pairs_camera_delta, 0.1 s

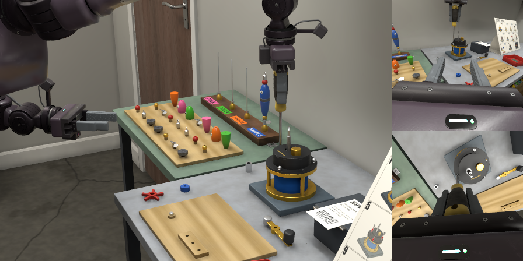R 187 -78 1454, 4 93 36, 2 36 -93, 33. L -209 -21 1540, 98 3 -20, -20 37 -91, 49. Base. Camera 693, -4 -93 -36

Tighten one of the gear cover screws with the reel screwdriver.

R: position x=+0 y=+4 z=+2 rotation rx=+1.3 ry=+26.9 rz=+10.6 grip=-33 | L: position x=+1 y=+0 z=+0 | base forward=+0 left=+0 turn_left=+0.0
